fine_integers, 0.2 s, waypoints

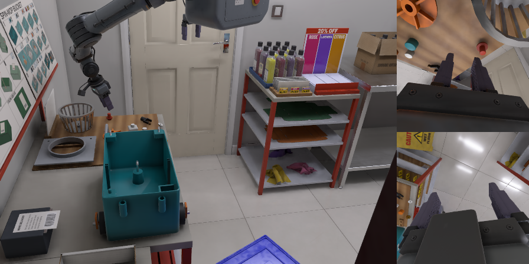R 502 -329 343, 0 0 -100, 0 -100 0, 94. L 460 261 110, -5 -32 -95, 99 -13 -1, 35. Base. Camera -860 1056 795, 60 -65 -48, -72 -69 4
50167,-32865,34333,31401,-17,-6,9400,45982,26114,11048,21802,19203,-3693,3497,0,0,0

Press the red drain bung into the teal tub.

50159,-32868,34334,31413,-16,-10,9400,49038,23660,9806,21609,19437,-3466,3497,-5,16,1
